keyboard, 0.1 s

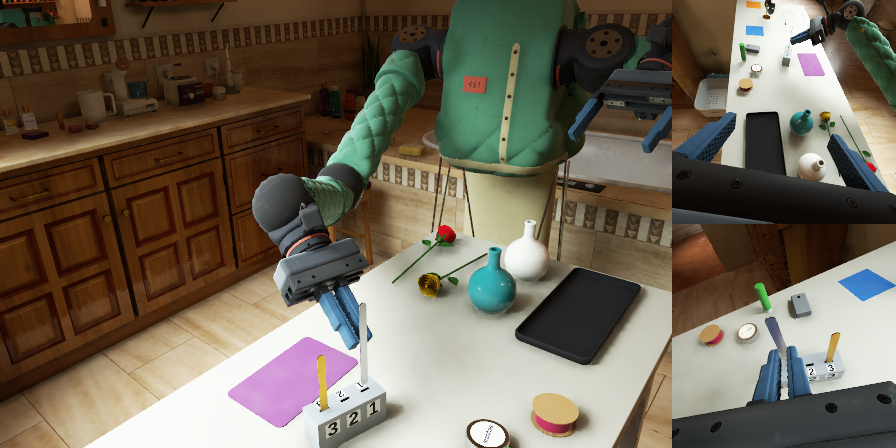R 9 390 548, 44 57 -69, -84 0 -54, 9. L 414 224 809, -65 61 -44, -53 4 85, 110. Camera 511, -2 40 92, 100 4 0

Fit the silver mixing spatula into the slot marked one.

R> x5
